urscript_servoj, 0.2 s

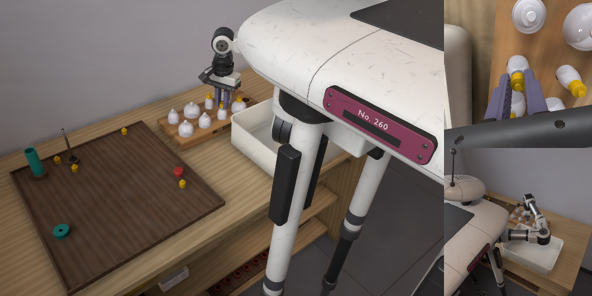R joints 74 93 -87 120 94 -91 -66, 649 -97 853, 1 0 -100, 92 39 1, 18. Torso joints 566. Base. Camera -170 538 1528, 60 -47 -64, -61 -79 1
servoj([1.2837, 1.6151, -1.5165, 2.0980, 1.6322, -1.5915, -1.1516])
rq_move(214)
set_torso([0.566])
set_base([0.000, 0.000, 0.0000])

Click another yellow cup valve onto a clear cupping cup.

servoj([1.2813, 1.6020, -1.5372, 2.0955, 1.6135, -1.5829, -1.1529])
rq_move(236)
